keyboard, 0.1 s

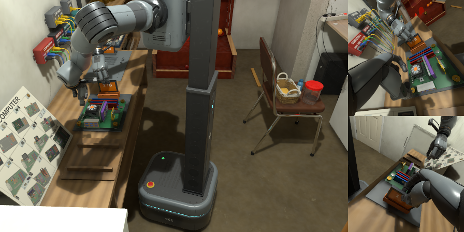R -354 765 1339, 22 97 -7, 1 -8 -100, 3, tips 16 38 123, 24 58 125, 6 57 124, -14 43 56. L -401 717 1073, 0 100 0, 21 0 -98, 16, tips 17 -24 108, 26 -69 109, 6 -44 75, -13 -40 66. Base. Camera 872, 0 60 80, 100 0 0

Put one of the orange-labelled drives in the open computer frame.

R> d1 f2 j1 x3
